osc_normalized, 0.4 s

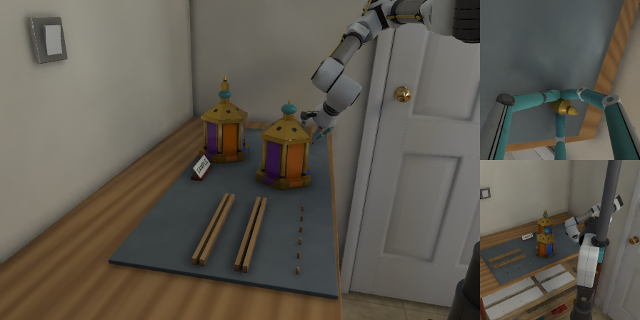R 144 -642 26, -13 -68 -72, -60 -52 60, 15, tips 0 -6 200, 6 3 200, -25 15 200. Base. Camera 915 326 441, -42 -82 -38, -89 45 2

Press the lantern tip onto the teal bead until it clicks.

[0.004, -0.010, -0.004, 0.000, 0.000, 0.000, 0.99, 0.000, 0.000, 0.000, 0.000, 0.000, 0.000, 0.000, 0.000, 0.000, 0.000, 0.000, 0.000]
